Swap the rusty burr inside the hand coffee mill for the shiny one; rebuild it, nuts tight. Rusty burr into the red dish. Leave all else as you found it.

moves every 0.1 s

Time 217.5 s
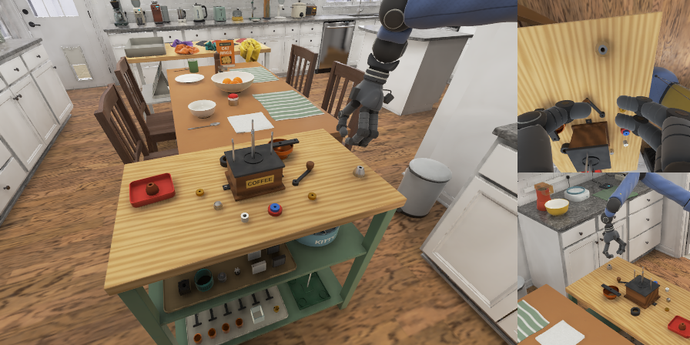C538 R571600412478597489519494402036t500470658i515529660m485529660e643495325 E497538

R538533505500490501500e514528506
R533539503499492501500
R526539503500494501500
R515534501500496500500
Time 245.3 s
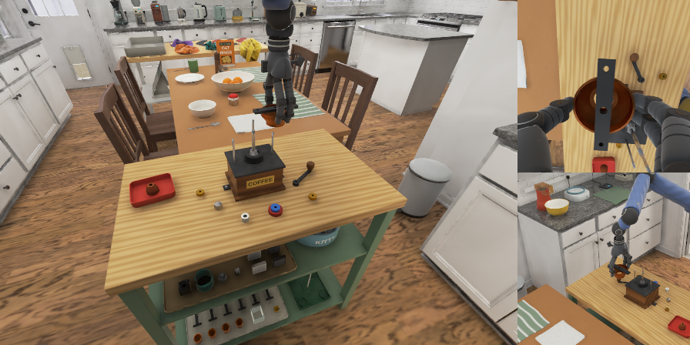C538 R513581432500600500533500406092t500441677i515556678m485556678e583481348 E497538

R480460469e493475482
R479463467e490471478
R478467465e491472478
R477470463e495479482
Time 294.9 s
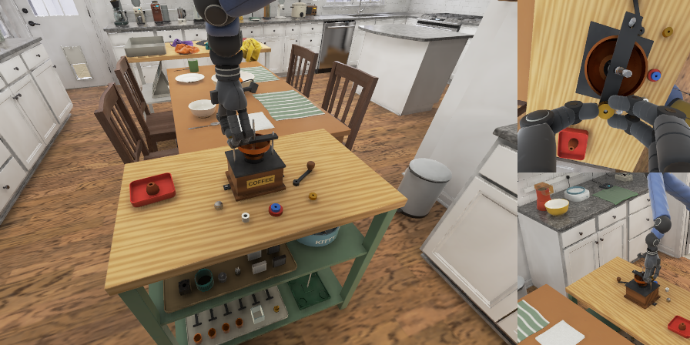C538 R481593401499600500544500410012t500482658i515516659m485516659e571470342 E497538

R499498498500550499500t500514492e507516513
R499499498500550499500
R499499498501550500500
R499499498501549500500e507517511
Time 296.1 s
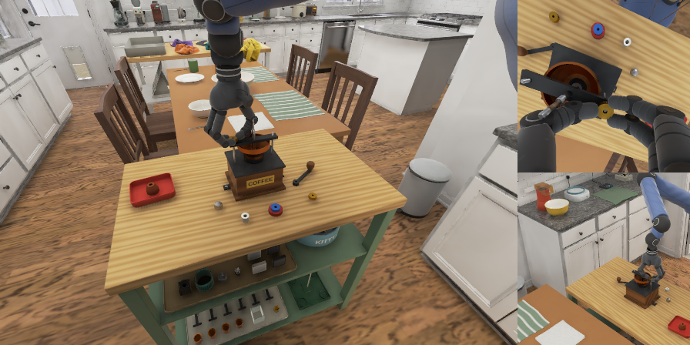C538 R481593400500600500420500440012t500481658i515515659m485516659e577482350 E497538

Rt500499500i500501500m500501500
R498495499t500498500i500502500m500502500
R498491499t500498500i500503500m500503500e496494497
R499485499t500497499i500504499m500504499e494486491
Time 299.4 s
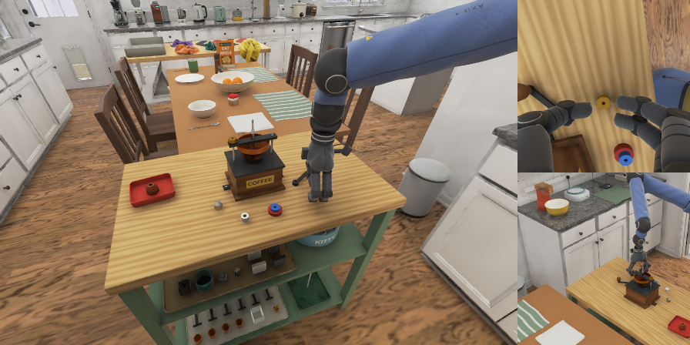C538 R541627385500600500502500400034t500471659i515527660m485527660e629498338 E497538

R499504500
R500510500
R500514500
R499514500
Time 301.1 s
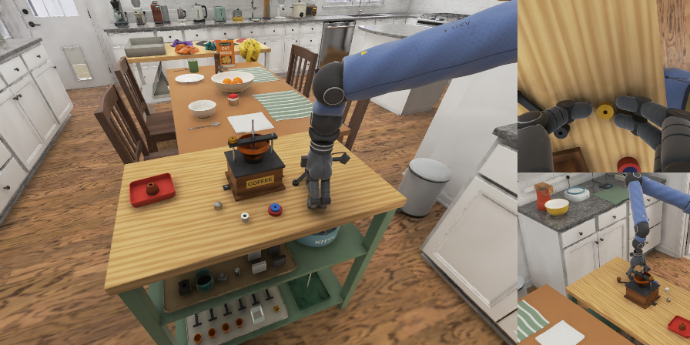C538 R542634386500600500502500400034t500471659i515527660m485527660e629503341 E497538

Rt500513500i500489500m500488500
Rt500512500i500488500m500488500
Rt500498499i500500499m500500499
Rt500498498i500501499m500500498
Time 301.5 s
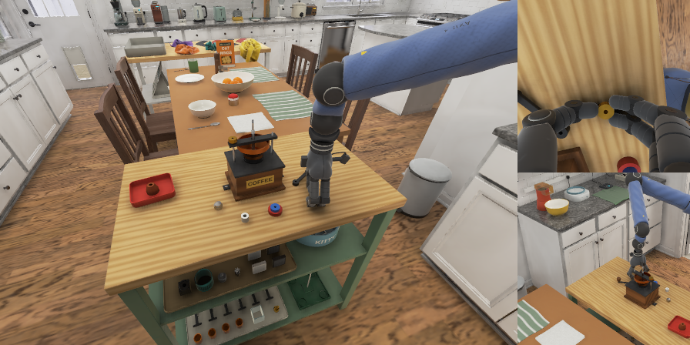C538 R542634386500600500502500400015t500480659i515517660m485519661e629503341 E497538

Rt500502496i500500498m500497497
Rt500507496i500495498m500494497
Rm500494498
R499495499i500495499m500494498
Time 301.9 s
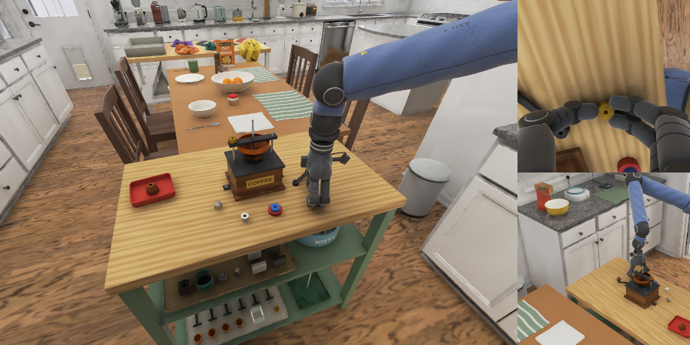C538 R542635386500600500502500400014t500481656i515517658m485518659e629503341 E497538

R499488499t500504500i500497500m500494499
R497478500500498500500e501488493
R495467502500494500500e498481491
R491458505500489500500t500505498i500496499m500494498e494477491
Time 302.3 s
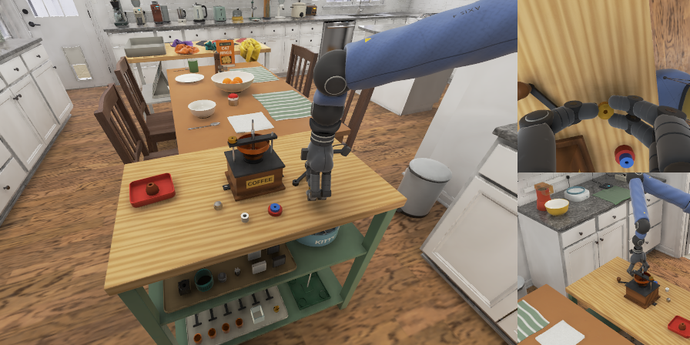C538 R541626386500600500506500400013t500481658i515516659m485518660e629497338 E497538

R486453509500483500500e488475492
R482453513500476500500t500506497m500493497e482474494
R479454515500472500500t500507497i500496498m500492497e477474496
R477456516500469500500t500508496i500495497m500492496e473473497
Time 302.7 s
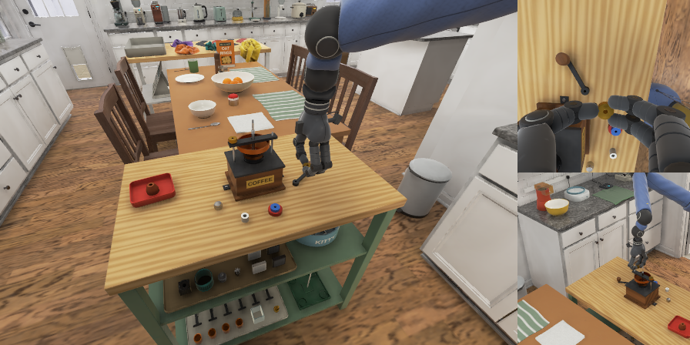C538 R534607392500600500538500408013t500481658i515516659m485517660e621485335 E497538

R476457518500466500500m500491496
R474458520500464500500
R472460521500462500500
R471464521500460500500e460476499
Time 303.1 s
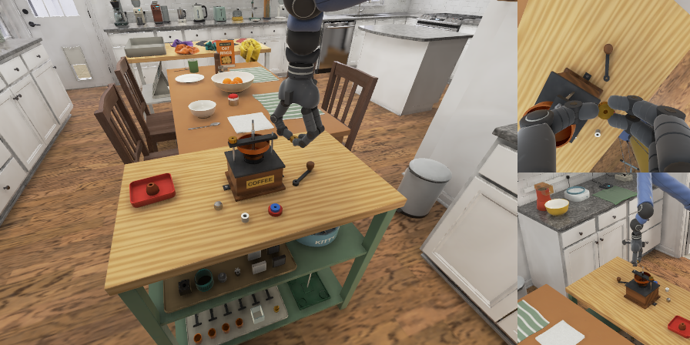C538 R523589400500600500580500440012t500482658i515515659m485517660e607474334 E497538

R470466522500458500500e457476498
R471472520501461500500e460481499
R477482516501469500500e468489501
R485493511500479500500e481498504
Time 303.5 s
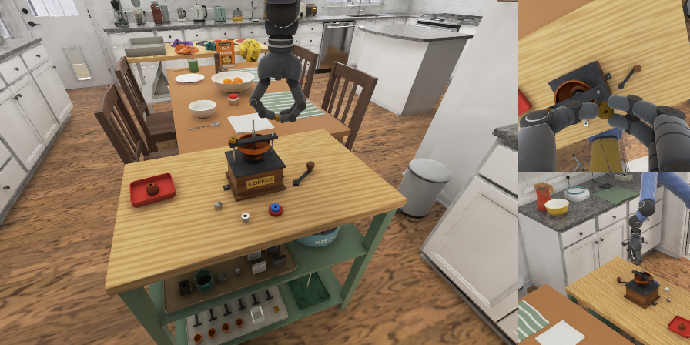C538 R512578409501600500600499491012t500482658i515515659m485517660e591465333 E497538

R493504505500489501500e495507509
R497511501501495501500e505516513
R499515500t500506497i500496498m500492496e508519514
R499516499t500505498i500497499m500493497e505516512
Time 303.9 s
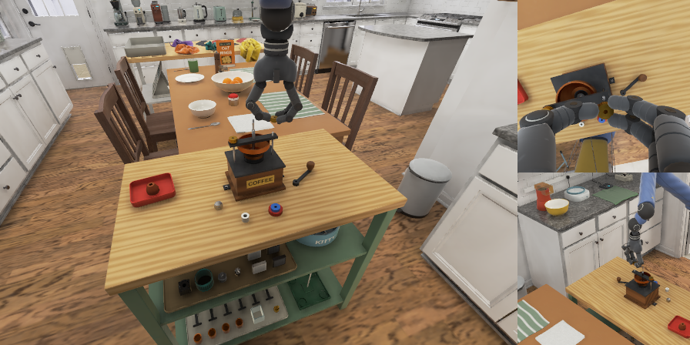C538 R510582411500600500600500502012t500481658i515515659m485517660e590469337 E497538

R498515498e502512510
R499511498
R499507499
R500503499
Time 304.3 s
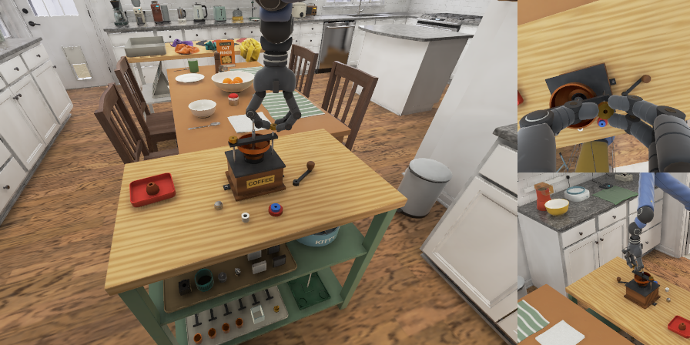C538 R510588411500600500600500502013t500481658i515516659m485517660e592472339 E497538

R499501499
hold
hold
R499498499
R499499499
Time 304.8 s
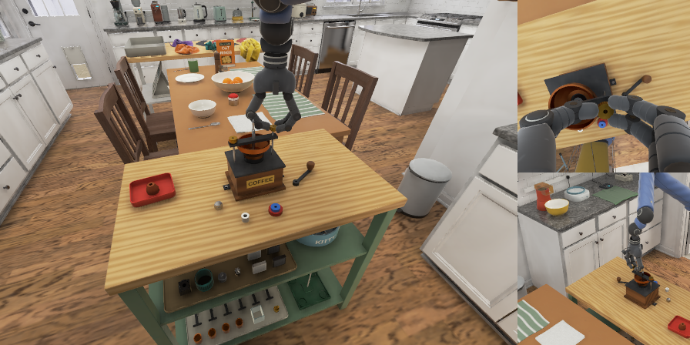C538 R510588411500600500600500502013t500481658i515516659m485517660e592473339 E497538

R498502499
R498504499
R498505500
R499505499
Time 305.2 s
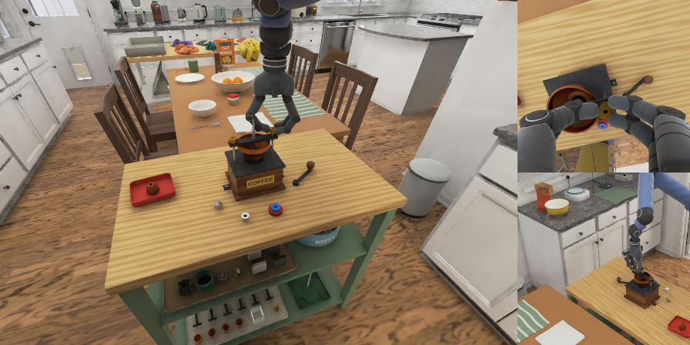C538 R510590411500600500600500502013t500481658i515516659m485517660e592474340 E497538

R499505499
R499503499
hold
Rt500506497m500492496
Rt500507497i500496499
Rt500508496i500496498m500491495
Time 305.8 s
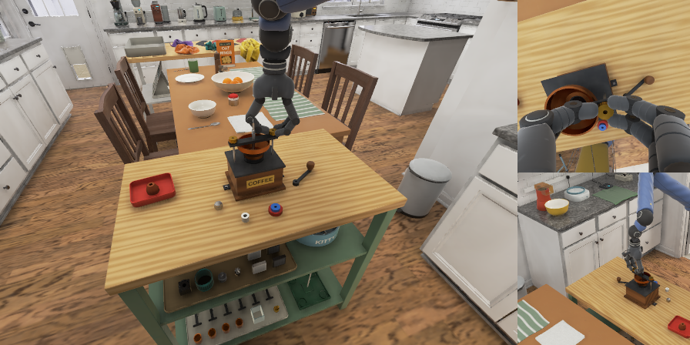C538 R510592411500600500600500502012t500481658i515515659m485517660e592475341 E497538

R500499499500505500500t500513493i500492496m500488493
R500499499500515499500t500516491i500490495m500485492
R500500499500528499500t500515492i500491496m500486493
R500499499500541500500t500516491m500485492
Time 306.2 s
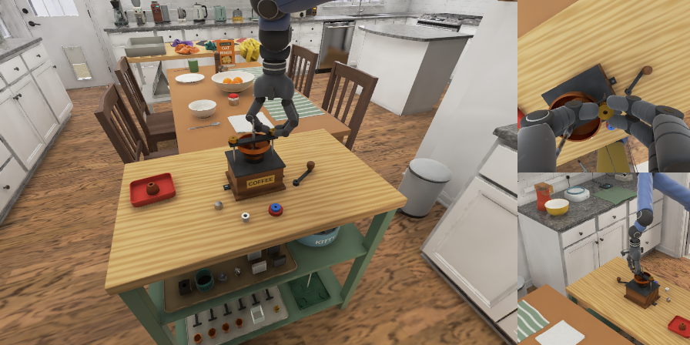C538 R510592411500600500596500472011t500482658i515513658m485517659e593477342 E497538

R501499499500549500500t500517491i500490495m500484492e508515509
R501499499500551500500
R501499499500551500500
R501499498500550500500e507516509
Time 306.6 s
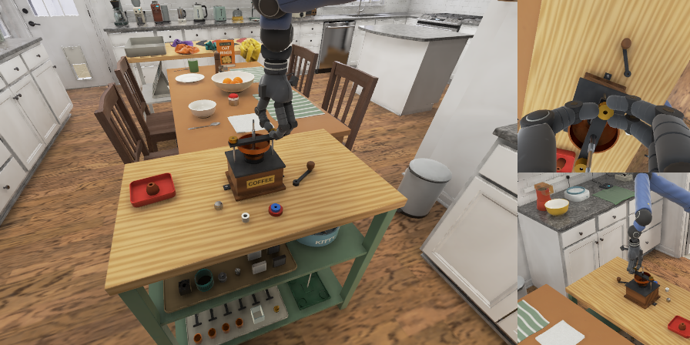C538 R511592411500600500551500414010t500482658i515513658m485517659e597483346 E497538

R501499498500549499500
R500499498500549499500
R500499497500549500500e506514507
R500499497500549500500
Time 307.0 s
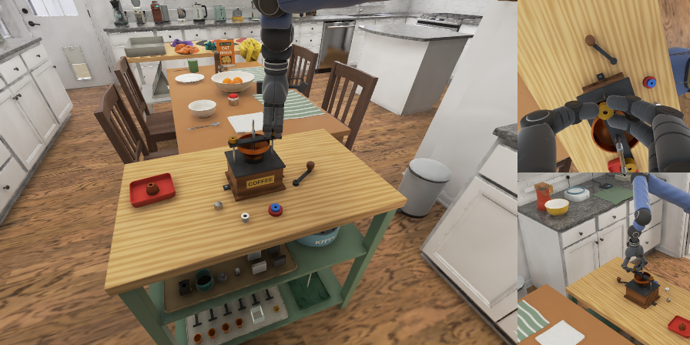C538 R511592411500600500481500402010t500482658i515513658m485517659e599488348 E497538

R500499497500548500500
R500499497500542499500e503511505
R499499497500525499500
hold
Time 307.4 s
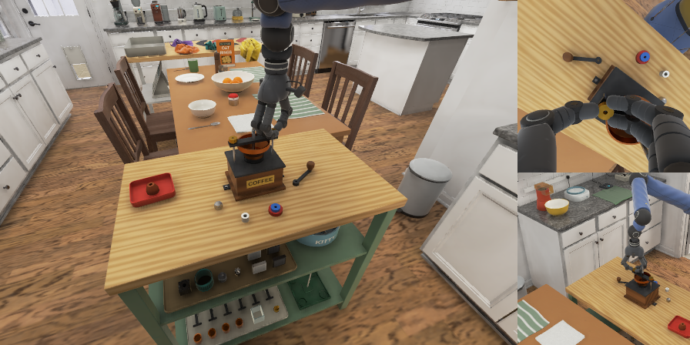C538 R511592411500600500437500423010t500482658i515513658m485517659e600491350 E497538

hold
R499499498500498500500t500515492i500492497m500486493e499498499
R499499498500496500500t500507496i500496498m500493497e498493497
R499499498501494500500t500499500i500500499m500499500e496491496
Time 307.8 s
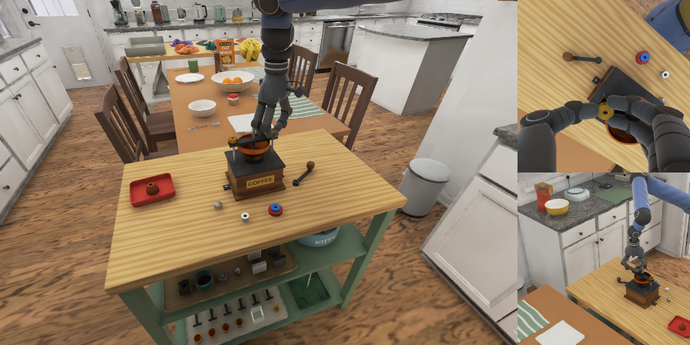C538 R511592411500600500439500421012t500481658i515514658m485517660e600490349 E497538

R499500498501493500500t500498500i500501500m500501500
R499500498500490500500t500498500i500503500m500503500
R499499499500484500500t500498500
R498499499500470500500
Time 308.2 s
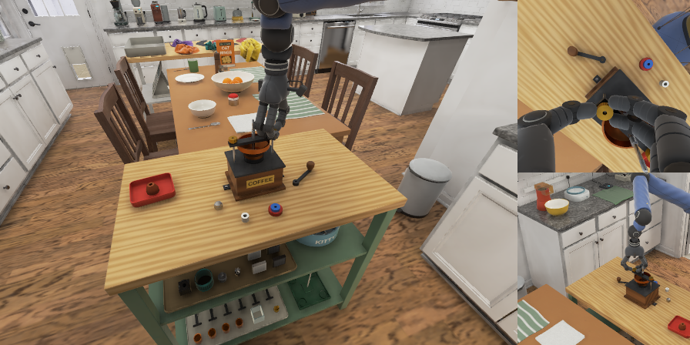C538 R511592411500600500456500410017t500478659i515516658m485520660e599488348 E497538

R498498499500458500500m500501500
R498498499500452500500
R498498499500451500500
R498499499500451500500t500501499m500499500e493489495
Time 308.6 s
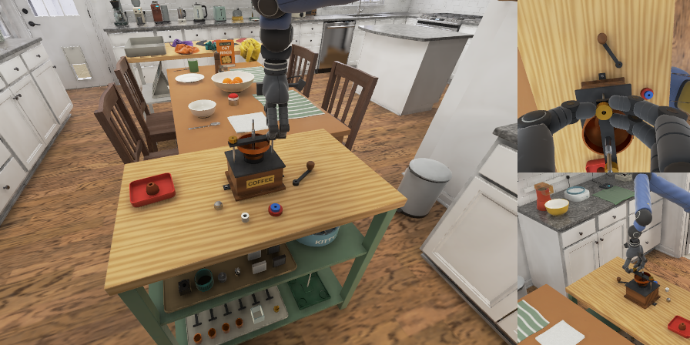C538 R511592411500600500525500403019t500477659i515517658m485520660e597484346 E497538

R497498499500450500500
R498497499500450500500
R499498498500449501500e493487493
R499498498500449501500
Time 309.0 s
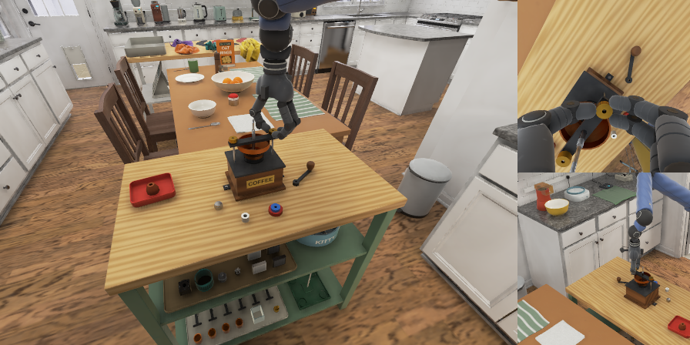C538 R510592411500600500584500446018t500478658i515517659m485520660e594478343 E497538

R498498498500449500500
R498498499500451500500
R499498499500467501500
R499498499500486501500
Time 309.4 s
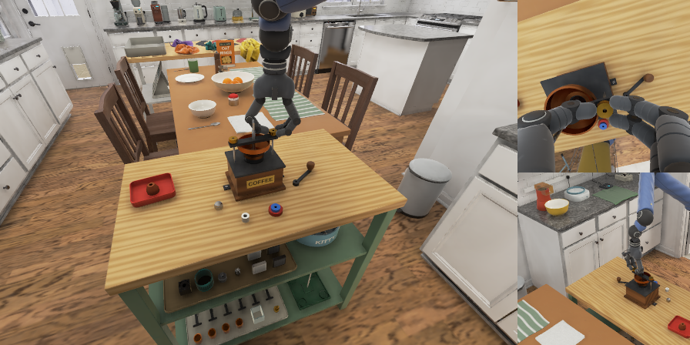C538 R510592411500600500600500501018t500478658i515518659m485520660e591473340 E497538

Ri500499499
R499499499
Rt500500501i500499501m500498500
R499499499501502499500t500502500i500501501m500499500
R499499499501503499500t500507497i500497499m500495498
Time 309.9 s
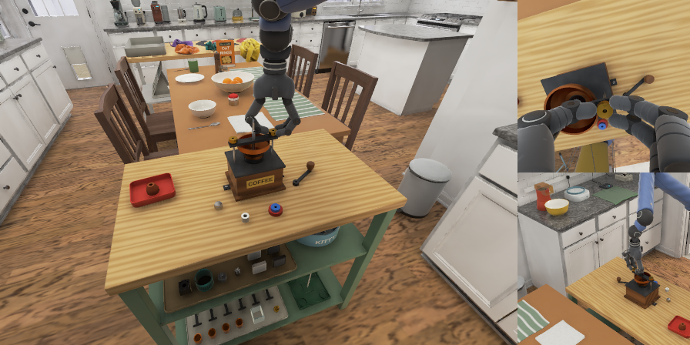C538 R510592411500600500600500501017t500478658i515518659m485518660e590473340 E497538

R499499499500504500500t500509496i500495498m500495497
R500499499500506500500m500495497
R500498499500509500500t500508496i500494497m500494497e501502502
R500498499500514500500t500510495i500493497m500493497
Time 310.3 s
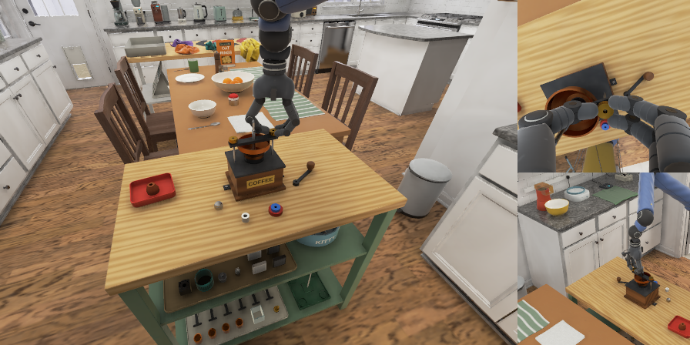C538 R510592411500600500600500492013t500481658i515516658m485517659e591473340 E497538

R500498499500527500500t500511494i500492496m500492496e509515509
R500498499500541500500t500512493i500492496m500492496
R500499499500549500500t500515492i500489495m500489495
R500498499501551499500t500514493i500490496m500490496
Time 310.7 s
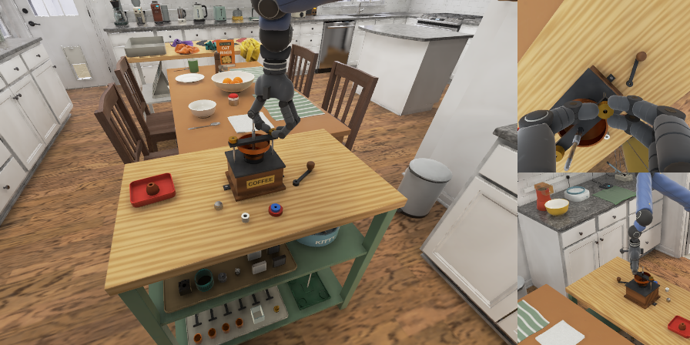C538 R510592411500600500582500443012t500481657i515515658m485516658e594479344 E497538

R500498498500552499500t500513493i500491496
R500498498500552500500t500512494i500492496m500491496e507515508
R500499498500551500500t500511495i500493497m500492497
R500498497501550499500t500510495i500494497m500493497
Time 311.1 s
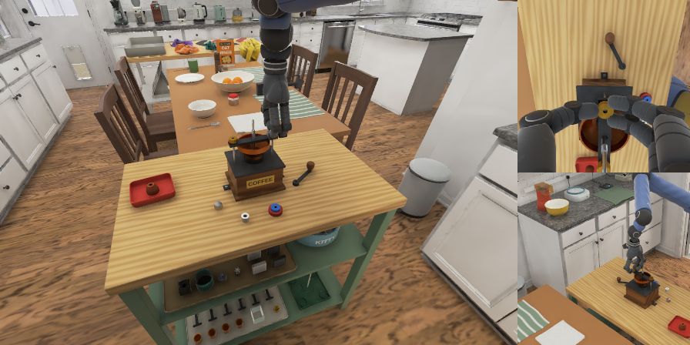C538 R510592411500600500529500404012t500481658i515515659m485516659e598485347 E497538

R500499498500549499500t500509495m500494497e505514507
R499499498500549500500t500509496i500495498
R499499497500549500500t500508496m500494498
R499499498500536500500e503510505
